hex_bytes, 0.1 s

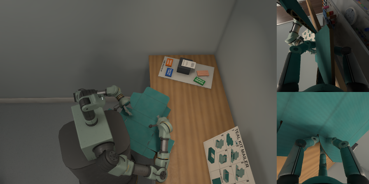R 171 1467 758, -1 77 64, 33 -60 73, 15, tips 0 -17 148, 9 13 148, -12 7 146. L -37 1479 819, 63 25 -74, -38 93 -1, 27, tips 0 17 147, 25 -14 147, -16 -8 146. Base. Camera 2356, 0 82 57, 100 0 0

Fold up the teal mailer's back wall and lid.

800800800800800800E3F80080080081E7E67FC80080080080D7F87FB7FC7F3715DA38007ED80080080080080F805800800800800
